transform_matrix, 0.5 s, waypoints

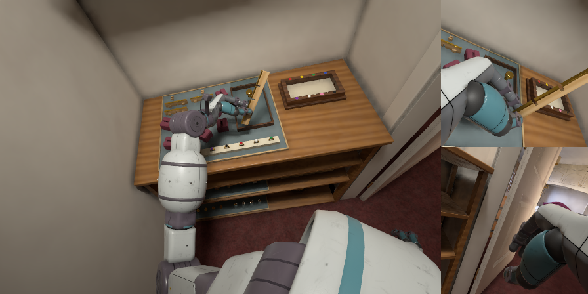R 428 -70 624, 56 13 -82, 83 -17 53, 30, tips 21 33 154, 30 83 155, 6 83 154. L 529 550 970, 52 -71 -48, -69 -68 26, 0, tips 22 -46 153, 31 -65 155, 5 -66 154. Base. Camera 61 249 1604, 38 40 -83, 51 -84 -18
right matrix: 0.074 0.828 0.556 0.428 0.977 -0.171 0.126 -0.070 0.200 0.534 -0.822 0.624; gripper: 0.030; thumb: 0.021 0.033 0.154; index: 0.030 0.083 0.155; middle: 0.006 0.083 0.154
left matrix: 0.504 -0.688 0.522 0.529 -0.194 -0.679 -0.708 0.550 0.842 0.255 -0.476 0.970; gripper: 0.000; thumb: 0.022 -0.046 0.153; index: 0.031 -0.065 0.155; middle: 0.005 -0.066 0.154
base: 0.000 0.000 0.000

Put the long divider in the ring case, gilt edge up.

right matrix: 0.073 0.828 0.556 0.428 0.977 -0.171 0.126 -0.070 0.200 0.534 -0.822 0.623
left matrix: 0.350 -0.692 0.631 0.603 -0.615 -0.678 -0.402 0.495 0.707 -0.247 -0.663 0.971; thumb: 0.024 -0.069 0.144; index: 0.029 -0.049 0.148; middle: 0.006 -0.058 0.151
